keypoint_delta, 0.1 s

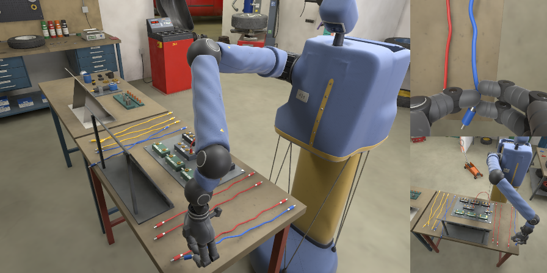R -13 768 563, 0 100 -1, 59 -1 -81, 0, tips 0 -9 159, 15 8 161, -15 7 159. Base. Camera 830, 1 51 86, 100 -1 0

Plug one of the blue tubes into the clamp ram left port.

R483447514504501494503499494t500520486i500482489m500486492 B500500500
